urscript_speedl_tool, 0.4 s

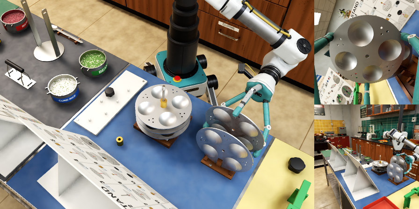R 195 725 478, -59 9 -80, 7 100 6, 161, tips 0 -86 200, 75 44 199, -76 45 200. Base. Camera 879, 0 79 62, 100 0 0

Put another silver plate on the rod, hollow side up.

speedl(in_tool([0.012, -0.083, -0.022, -0.59, 0.23, 0.24]), a=5)
rq_move(42)
set_thumb([0.000, 0.000, 0.000])
set_index([0.000, 0.000, 0.000])
set_middle([0.002, 0.003, 0.000])
set_base([0.000, 0.000, 0.000])
